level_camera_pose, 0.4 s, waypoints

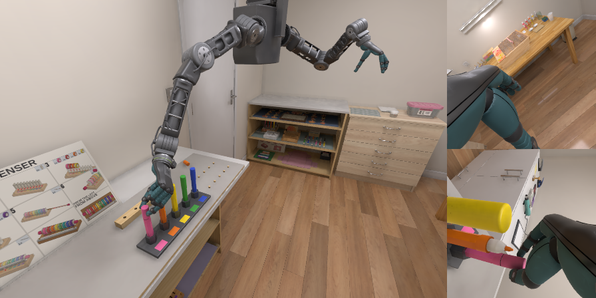R -234 415 463, -57 57 -59, 73 2 -68, 13, tips 17 26 124, 17 64 126, 7 45 62, -10 43 56. L 756 93 1118, 0 100 0, -81 0 59, 96, tips 15 12 123, 21 -106 124, 4 -106 125, -13 -107 122. Base. Camera 570, -1 43 90, 100 1 0
R441604366443557441573502432013t500500500i500500500m500500500r500500500 L689523530500600500419500559096t500500500i500500500m500500500r500500500 B500500500

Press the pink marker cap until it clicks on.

R438599369444557440574502433017t498498500i498505499m500499510r500497509 L689523529
